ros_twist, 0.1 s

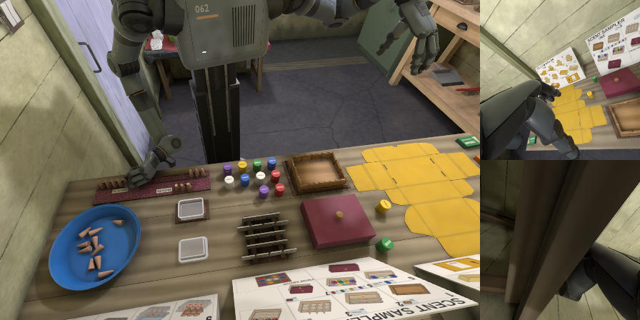R 214 -443 844, 5 -98 -18, 94 -1 33, 10, tips 15 27 123, 25 63 125, 6 44 71, -13 40 62. L 371 421 1226, 1 0 -100, -98 -17 -1, 96, tips 17 13 122, 29 -106 123, 6 -107 125, -18 -107 121. Base. Camera 796 -207 1551, -59 21 -78, 35 94 -1

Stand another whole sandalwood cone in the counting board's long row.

right_twist: {linear: {x: 0.000, y: 0.000, z: 0.000}, angular: {x: 0.00, y: 0.00, z: 0.00}}
right_gripper: {position: 0.011}
right_thumb: {thumb_x: -0.002, thumb_y: 0.017, thumb_z: 0.000}
right_index: {index_x: 0.000, index_y: 0.000, index_z: 0.000}
right_middle: {middle_x: 0.000, middle_y: 0.000, middle_z: 0.000}
right_ring: {ring_x: 0.000, ring_y: 0.000, ring_z: 0.000}
left_twist: {linear: {x: 0.000, y: 0.000, z: 0.000}, angular: {x: 0.00, y: 0.00, z: 0.00}}
left_gripper: {position: 0.096}
left_thumb: {thumb_x: 0.000, thumb_y: 0.000, thumb_z: 0.000}
left_index: {index_x: 0.000, index_y: 0.000, index_z: 0.000}
left_middle: {middle_x: 0.000, middle_y: 0.000, middle_z: 0.000}
left_ring: {ring_x: 0.000, ring_y: 0.000, ring_z: 0.000}
cmd_vel: {linear: {x: 0.000, y: 0.000}, angular: {z: 0.00}}
